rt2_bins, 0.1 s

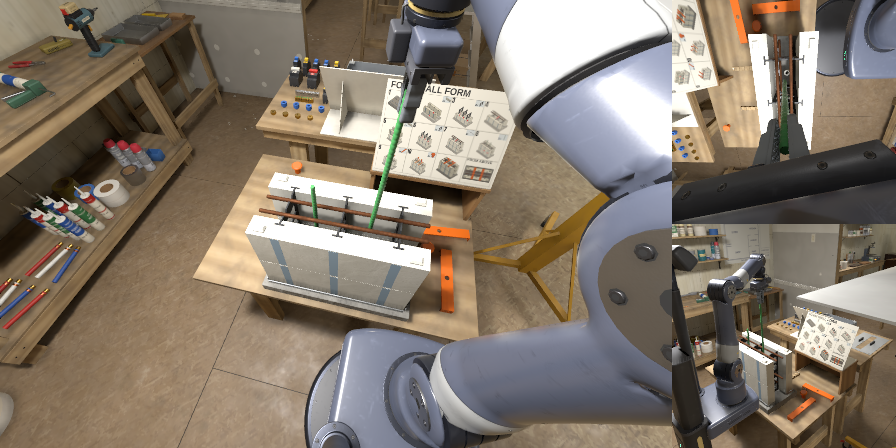R 398 148 669, 5 3 -100, -97 -25 -6, 12. Base. Head 13 56. Camera 10 170 908, 55 12 -83, 22 -97 0

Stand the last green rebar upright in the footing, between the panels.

0 132 132 116 126 130 128 250 128 128 128 128 128
